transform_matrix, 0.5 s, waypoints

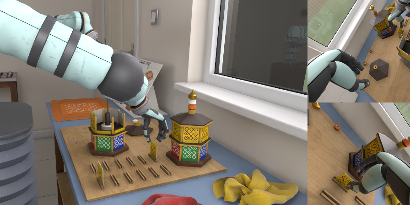R 534 -17 82, 1 0 -100, 100 0 1, 23, tips 13 21 105, 18 57 105, 3 57 105. L 451 290 272, 0 0 -100, -91 42 0, 23, tips 13 -22 104, 17 -57 105, 4 -57 105. Base. Camera 172 -770 415, 41 88 -25, 91 -42 3
right matrix: -0.001 1.000 0.007 0.534 1.000 0.001 -0.001 -0.017 -0.001 0.007 -1.000 0.082; gripper: 0.023; thumb: 0.013 0.021 0.105; index: 0.018 0.057 0.105; middle: 0.003 0.057 0.105
left matrix: -0.420 -0.908 0.001 0.451 -0.908 0.420 -0.001 0.290 0.001 -0.001 -1.000 0.272; gripper: 0.023; thumb: 0.013 -0.022 0.104; index: 0.017 -0.057 0.105; middle: 0.004 -0.057 0.105
base: 0.000 0.000 0.000

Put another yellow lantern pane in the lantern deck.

right matrix: -0.001 1.000 0.006 0.533 1.000 0.001 -0.001 -0.018 -0.001 0.006 -1.000 0.076; gripper: 0.014; thumb: 0.013 0.027 0.105; index: 0.018 0.053 0.105; middle: 0.004 0.053 0.105
left matrix: -0.420 -0.908 0.001 0.451 -0.908 0.420 -0.001 0.289 0.001 -0.001 -1.000 0.272; thumb: 0.013 -0.021 0.104; middle: 0.003 -0.057 0.105
